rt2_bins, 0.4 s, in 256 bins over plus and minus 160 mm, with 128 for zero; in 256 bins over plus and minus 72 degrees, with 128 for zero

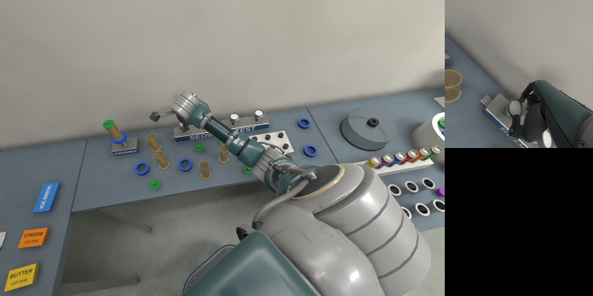R 613 -243 83, 0 -2 -100, 95 -30 0, 18, tips 17 24 107, 17 68 108, 6 45 64, -10 42 57, -22 41 52. Base. Head -38 58. Camera 108 -47 709, 42 -33 -85, -62 -78 0

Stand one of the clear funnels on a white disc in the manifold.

0 128 128 140 128 128 128 170 127 122 128 127 135 128 128 127 135 128 127 131 128 128 132 128 128 128 128 128
